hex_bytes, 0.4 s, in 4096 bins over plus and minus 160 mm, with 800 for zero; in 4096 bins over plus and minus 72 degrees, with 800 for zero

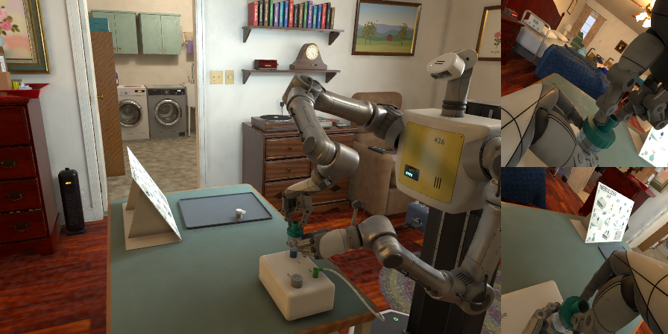R 138 463 919, 0 100 -1, -83 1 56, 8, tips 16 33 134, 17 65 135, 7 49 68, -11 47 60. L 141 515 914, -70 34 62, 66 -1 75, 21, tips 14 -24 134, 16 -73 135, 7 -48 67, -11 -47 60. Base. Camera 658, 1 31 95, 100 -2 0

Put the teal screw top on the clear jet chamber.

7E97F88098007FFD28FFF800800800800800800800800800800800800800800800800800800F24800800800800800800800800800800800800800800800
